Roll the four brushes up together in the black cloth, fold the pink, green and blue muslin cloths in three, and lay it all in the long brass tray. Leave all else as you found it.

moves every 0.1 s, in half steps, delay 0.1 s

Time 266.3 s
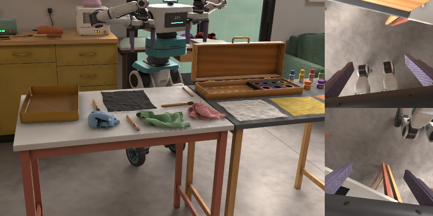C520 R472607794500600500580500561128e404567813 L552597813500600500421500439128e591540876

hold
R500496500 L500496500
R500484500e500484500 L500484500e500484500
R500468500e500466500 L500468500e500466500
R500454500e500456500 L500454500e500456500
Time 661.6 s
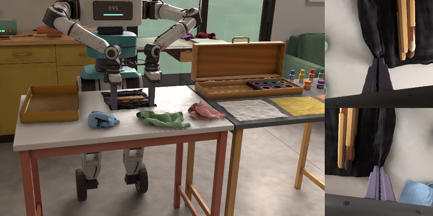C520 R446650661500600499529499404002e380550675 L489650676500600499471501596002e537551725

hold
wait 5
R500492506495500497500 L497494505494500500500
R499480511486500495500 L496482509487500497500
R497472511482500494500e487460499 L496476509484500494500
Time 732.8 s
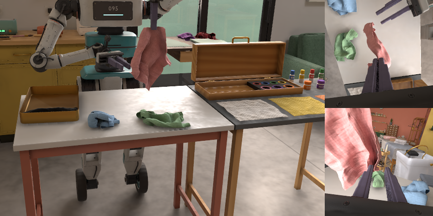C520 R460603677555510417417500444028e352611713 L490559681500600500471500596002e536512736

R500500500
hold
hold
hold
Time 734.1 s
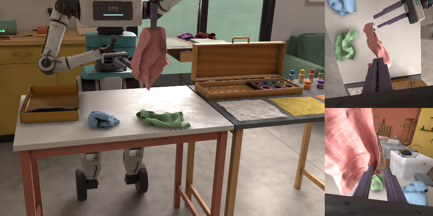C520 R464604673552510415415500447028e358612712 L490559681500600500471500596002e536512736

R519504470
R514502476
R510502483
hold
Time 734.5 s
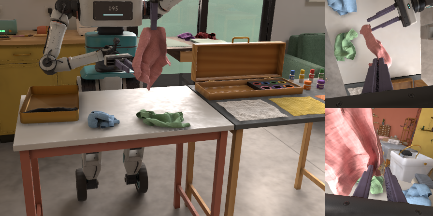C520 R468604667553510416415500447028e360612710 L490559681500600500472500596002e536512736

R501500498
R500500500500500500485
hold
hold
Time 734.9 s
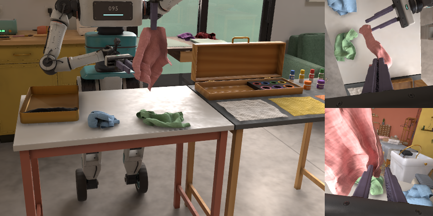C520 R469604666553510416415500447028e360611710 L490559681500600500472500596002e536512736

hold
hold
hold
R500500500500500500493
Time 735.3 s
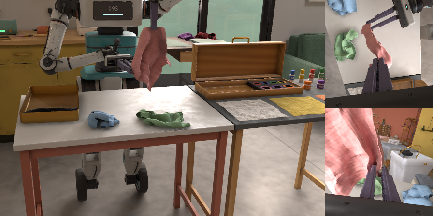C520 R468604666553510416415500447013e360611710 L490559681500600500471500596002e536512736

R500500500500500500493
R500500500500500500495
hold
hold
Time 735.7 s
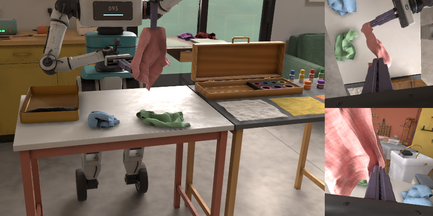C520 R468604666553510416415500447002e360611710 L490559681500600500471500596002e536512736

hold
hold
hold
hold
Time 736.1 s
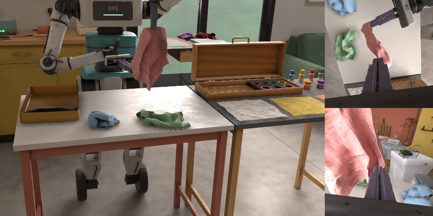C520 R468604666553510416415500447002e360611710 L490559681500600500471500596002e536512736

hold
hold
hold
hold
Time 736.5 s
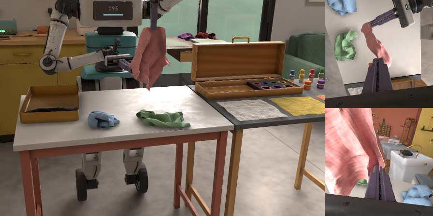C520 R468604666553510416415500447002e360611710 L490559681500600500471500596002e536512736

hold
hold
hold
hold
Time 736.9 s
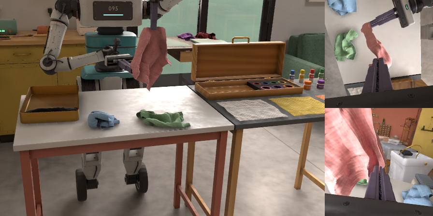C520 R468604666553510416415500447002e360611710 L490559681500600500471500596002e536512736

hold
hold
hold
hold
R496498499502486501500
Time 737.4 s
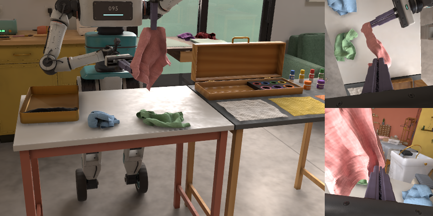C520 R469605667554511416416500446002e360611710 L490559681500600500471500596002e536512736

R491496498503472503500 L501502498
R487494499503468503500 L499504498
R488496501503468503500 L499504498
R490494501503468505500 L502502499
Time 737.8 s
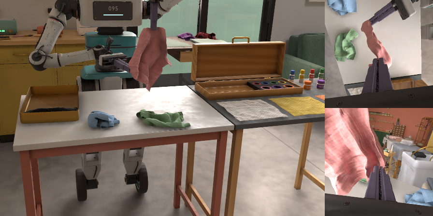C520 R466604666571514431431499428002e345602704 L490560680500600500471500596002e536513736

R487492499503466505500 L502502499
R487492499503466503500 L502504499
R487492499503468503500 L502504499
R487492499503468505500 L502504499
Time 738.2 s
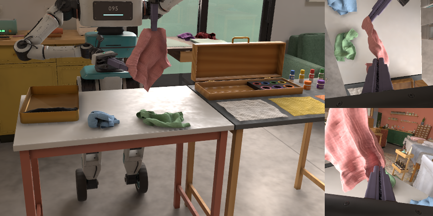C520 R463602666584518449448499415002e331588700 L490561680500600500472500596002e536513736

R488492501503468505500
R486492502505468509500 L502504499
R486490502504468514500
R487488499502468514500 L502504499
